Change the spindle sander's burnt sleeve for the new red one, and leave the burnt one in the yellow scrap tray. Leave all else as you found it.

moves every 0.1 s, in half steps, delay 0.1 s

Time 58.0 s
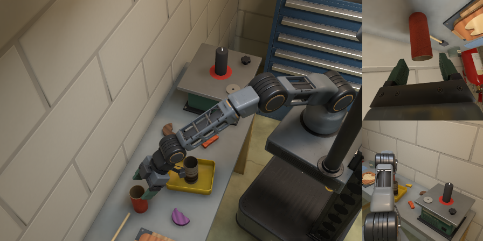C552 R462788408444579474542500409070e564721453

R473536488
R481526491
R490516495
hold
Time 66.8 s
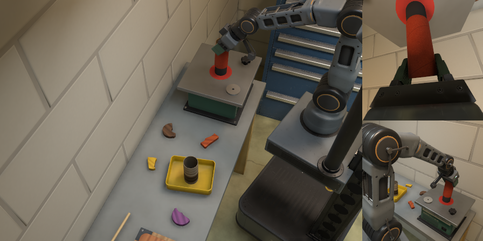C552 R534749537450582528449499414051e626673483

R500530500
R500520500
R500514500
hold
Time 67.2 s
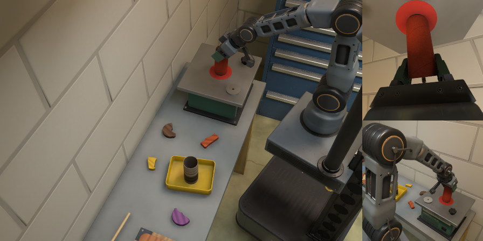C552 R534757537450582528449499414051e623674485

R500502500
R500500500498500500497
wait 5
R500500500500500500519
hold
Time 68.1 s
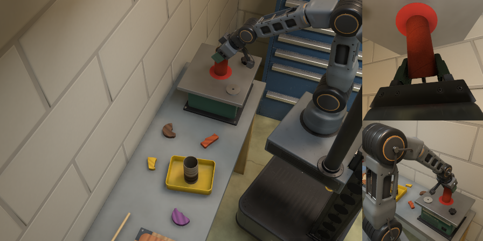C552 R535757537450582528449499414051e622674485

hold
hold
hold
hold
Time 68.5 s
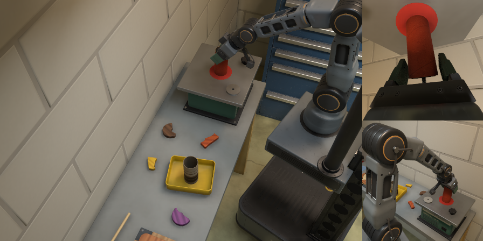C552 R535757537450582528449499414070e623674485

R502496498
R508488496
R518474491
R525458487
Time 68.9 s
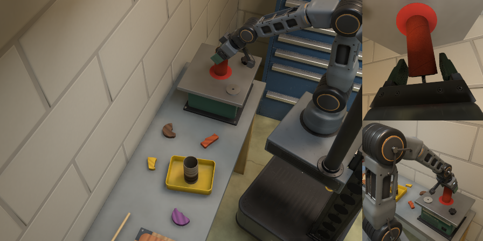C552 R535756536450582528449499414070e624674485

R533456478498498498500
R538466470498494494500
R539488454495490488500
R538514432493488482500
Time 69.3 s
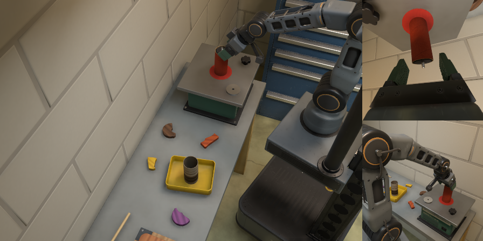C552 R542748531451583526451499413070e634673479

R530540422493486480500
R517562421493484480500
R504572436491486480500
R495572456493488482500
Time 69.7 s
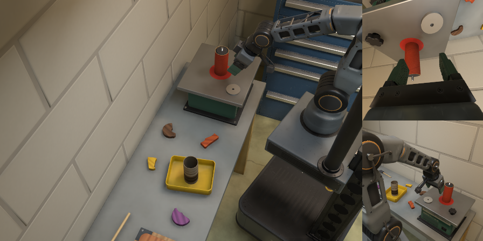C552 R549755515460590518461501408070e639674477

R493560474495490486500
R493538488496494492500
R496520496496496496500
hold
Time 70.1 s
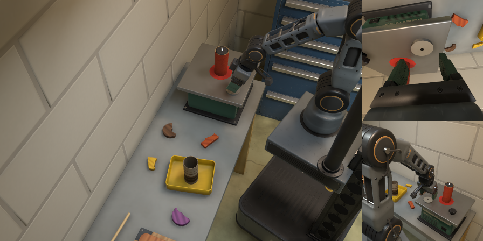C552 R548768509469594511467500406070e630673481

hold
hold
hold
R496506502
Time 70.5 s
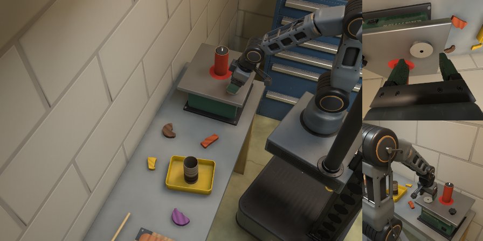C552 R548769509469595510468500405070e629673481

R494516502500500500497
R492526502
R492530502502500500496
R492526502
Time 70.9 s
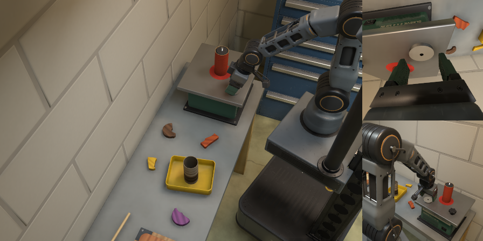C552 R546773509470595510468500405066e625673482

R494518502500500500500
R498510502
R500502500
hold
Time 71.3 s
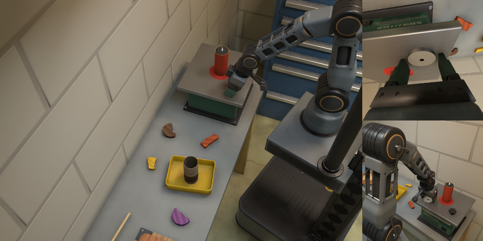C552 R545777510470595511468500405066e621674484

hold
R500500500500500500460
R500500500500500500460
R500500500500500500460
hold
R500500500500500500460
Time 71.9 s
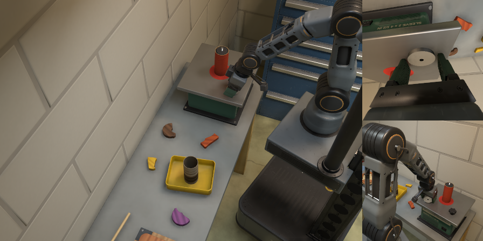C552 R545776509470595511468500405059e621674484

R500500500500500500460
R500498500500500500490
R500490500500500500490
R500480500500500500490
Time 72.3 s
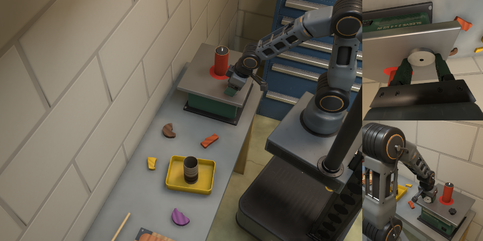C552 R545776509470595511468500405053e621674484

R500462502500502500500
R498444504500504500500
R498424506500508500500
R497412512500510500500
